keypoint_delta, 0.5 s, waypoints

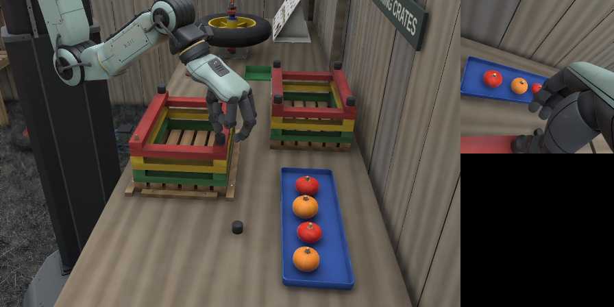R -1 452 855, 0 100 1, 83 0 -56, 36, tips 19 28 148, 31 84 150, 8 84 150, -13 49 78. Base. Camera 1483, 0 52 86, 100 0 0

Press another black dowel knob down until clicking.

R502520498505499497497499503t501500500i500500500m500500500r500500502 B500500500
